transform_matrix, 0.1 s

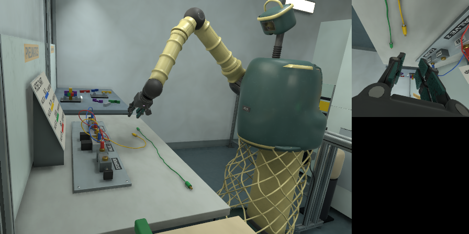R 776 -205 146, 16 -72 -67, 98 3 19, 36. Camera 1125 1015 448, -43 -87 -24, -90 42 10
matrix: 0.120 0.980 0.156 0.776 0.689 0.031 -0.724 -0.205 -0.715 0.195 -0.672 0.146; gripper: 0.036

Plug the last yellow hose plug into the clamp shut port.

matrix: -0.008 0.983 0.184 0.767 0.617 0.150 -0.773 -0.215 -0.787 0.107 -0.607 0.129
